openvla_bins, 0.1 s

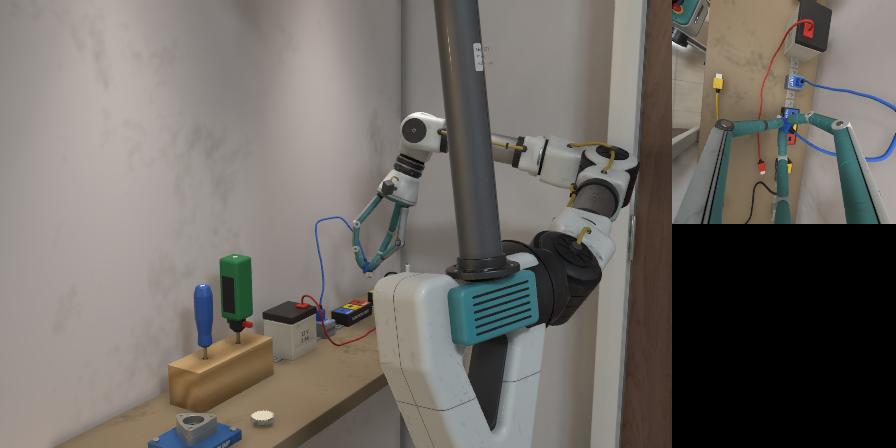R 68 85 1714, -36 92 16, -56 -35 75, 10, tips 0 -7 196, 12 5 198, -13 5 198. Base. Camera 590, -2 -98 -22

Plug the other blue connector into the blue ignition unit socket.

122 129 130 140 122 134 0 128 128 128 128 128 128 128 128 128 128 128 128
